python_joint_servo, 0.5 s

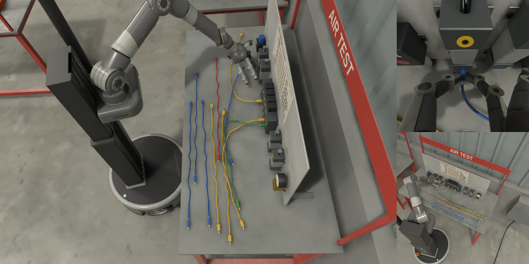R joints -40 62 -25 86 131 -11 13, 792 185 64, 62 -18 -76, -28 -96 0, 6, tips 0 -16 173, 30 125 157, 0 13 177, -30 127 155. Torso joints 871. Base. Camera 343 -922 1368, 3 50 -87, 97 -21 -8
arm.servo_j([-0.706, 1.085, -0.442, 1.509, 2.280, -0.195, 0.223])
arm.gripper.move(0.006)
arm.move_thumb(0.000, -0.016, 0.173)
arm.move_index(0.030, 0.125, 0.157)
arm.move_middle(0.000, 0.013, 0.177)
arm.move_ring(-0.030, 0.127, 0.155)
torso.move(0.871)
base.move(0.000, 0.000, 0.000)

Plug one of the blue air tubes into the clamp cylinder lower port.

arm.servo_j([-0.636, 1.102, -0.380, 1.440, 2.286, -0.236, 0.184])
arm.gripper.move(0.000)
arm.move_thumb(0.000, 0.010, 0.161)
arm.move_index(0.030, 0.127, 0.156)
arm.move_middle(0.000, -0.031, 0.149)
